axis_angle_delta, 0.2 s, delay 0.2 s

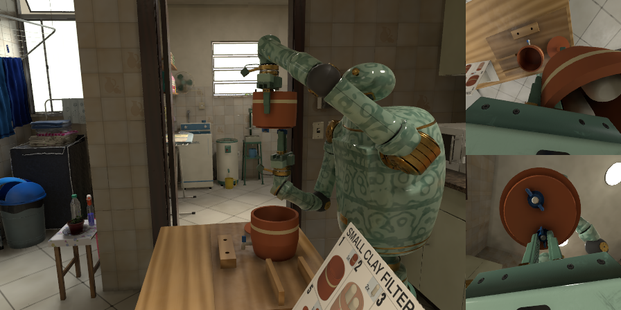R 357 -105 399, -1 -2 100, 57 82 2, 17. L 421 -57 490, 3 5 -100, -48 -87 -6, 10. Base. Camera 635 1065 540, -8 -98 -18, -100 8 -2

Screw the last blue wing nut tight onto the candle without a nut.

right position: -0.1 0.0 -0.4; rotation: -0.81 0.48 0.34 0.2; gripper: 0.0
left position: -0.1 -0.1 0.6; rotation: -0.90 0.43 0.06 2.3; gripper: 0.0
base: 0.0 0.0 0.0
